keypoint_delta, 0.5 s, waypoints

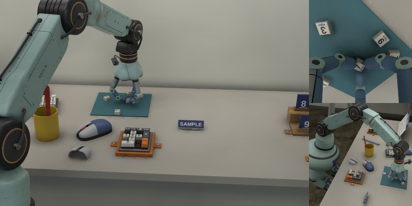R -85 780 1572, 0 100 0, 100 0 9, 17, tips 0 -17 132, 14 8 133, -13 8 133. Base. Camera 1592, 0 45 89, 100 0 0

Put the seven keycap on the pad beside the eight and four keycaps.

R483453414541487586529485558t500501500i498499499m502499499 B500500500
